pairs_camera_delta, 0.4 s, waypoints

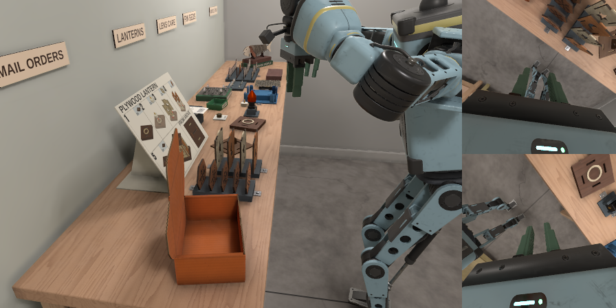R 316 -318 1311, -12 95 29, -79 -26 56, 21. L 159 -163 839, 1 90 44, -17 -43 89, 36. Base. Camera 549, -1 -89 -45

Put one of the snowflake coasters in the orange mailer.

R: position x=+0 y=+0 z=+0 | L: position x=+0 y=+0 z=+0 | base forward=+2 left=+4 turn_left=+0.4
